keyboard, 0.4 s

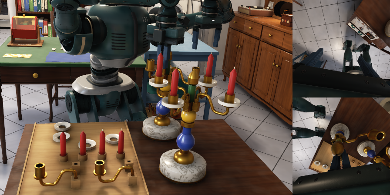R 71 286 1040, 0 100 0, 82 0 -57, 7. L 268 291 1399, 0 100 0, -82 0 -57, 110. Base. Camera 543, 2 36 93, 100 -7 0

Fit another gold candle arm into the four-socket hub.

R> a1 f3 x7
